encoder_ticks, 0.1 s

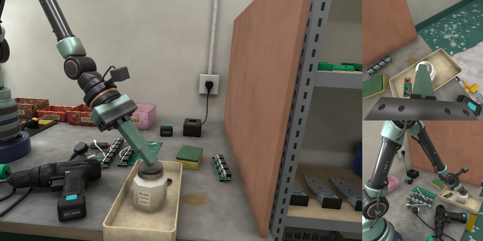R joints 64 26 124 -15 -160, 228 -458 854, 32 -63 -70, -95 -21 -24, 0. Camera -8 -811 1057, 64 72 -28, 76 -65 5
2771,2340,3459,1878,225,0

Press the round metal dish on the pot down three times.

2771,2358,3456,1876,225,0
